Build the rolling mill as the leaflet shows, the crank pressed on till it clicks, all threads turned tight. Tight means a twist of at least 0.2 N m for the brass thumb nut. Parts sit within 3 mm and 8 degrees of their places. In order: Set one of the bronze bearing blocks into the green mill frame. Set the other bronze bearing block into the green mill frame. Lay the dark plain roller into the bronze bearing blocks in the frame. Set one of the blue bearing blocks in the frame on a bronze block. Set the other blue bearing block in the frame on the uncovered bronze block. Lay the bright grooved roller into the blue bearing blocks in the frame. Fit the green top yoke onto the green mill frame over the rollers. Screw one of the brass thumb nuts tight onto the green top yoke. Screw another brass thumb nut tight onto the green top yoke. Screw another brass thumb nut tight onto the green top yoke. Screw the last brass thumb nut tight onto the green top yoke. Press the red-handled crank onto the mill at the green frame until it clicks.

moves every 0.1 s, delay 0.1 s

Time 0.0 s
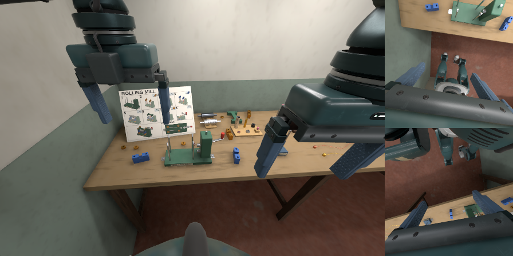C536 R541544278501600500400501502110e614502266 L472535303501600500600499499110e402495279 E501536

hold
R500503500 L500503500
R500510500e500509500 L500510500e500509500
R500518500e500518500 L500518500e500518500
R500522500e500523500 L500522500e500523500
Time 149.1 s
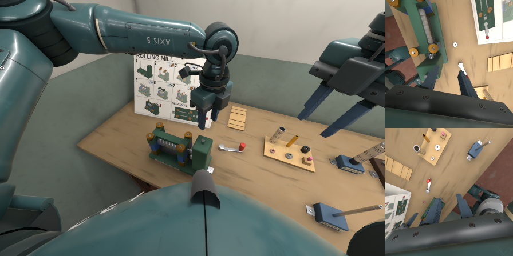C548 R559546290500600500539500408037e622499251 L514573320500600500560500580046e440511311 E504548

L518510503500452500500
L518512503501452500500
L517515503501452500500
L516517503500452500500
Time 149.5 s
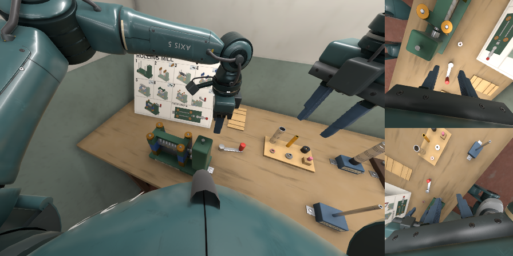C548 R559546290500600500539500408037e622499251 L522579322499600500494500600046e449510310 E504548

L515520502500452500500
L514523502501452500500
L512527502501452500500e518503498
L511531502501452500500
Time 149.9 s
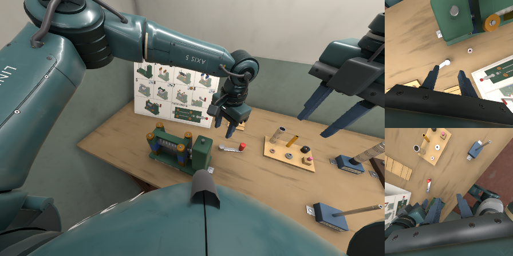C548 R559546290500600500539500408037e622499251 L527588322499600500431500572046e457512310 E504548

L509536501501453500500
L507540500500457500500
L504537501500469499500
L502531500500482499500
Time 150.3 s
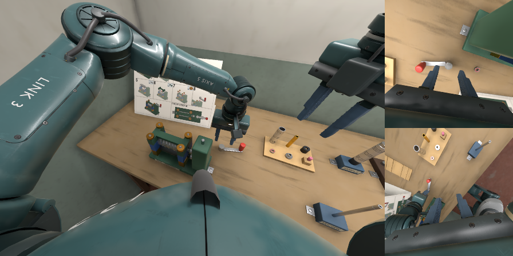C548 R559546290500600500539500408037e622499251 L531604323500600499402500521046e464518310 E504548

L501518500
hold
L500500500501500500500
hold
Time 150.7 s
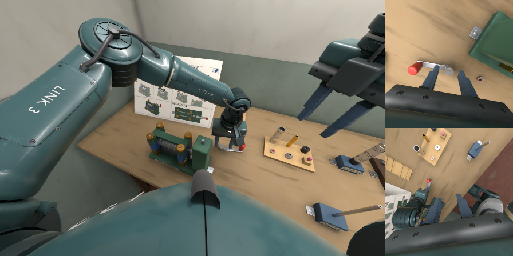C548 R559546290500600500539500408037e622499251 L531609323500600500401500514046e465521310 E504548

hold
L499507503500499501500
L499514505500498501500
L499516503499498500500
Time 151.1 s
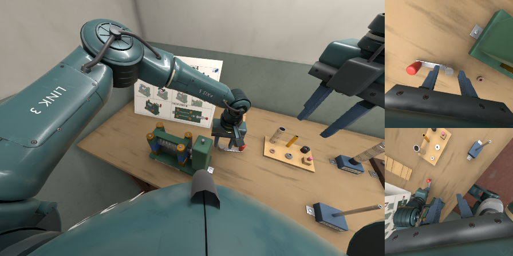C548 R559546290500600500539500408037e622499251 L531612324499600500401499513046e466522310 E504548

L500512501
L500507500
hold
hold
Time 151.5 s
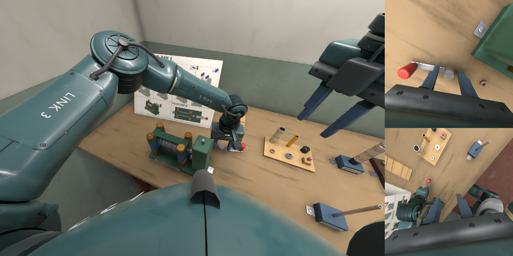C548 R559546290500600500539500408037e622499251 L531615324500600499401500512046e466525311 E504548

L500500500500500500467
hold
hold
hold
hold
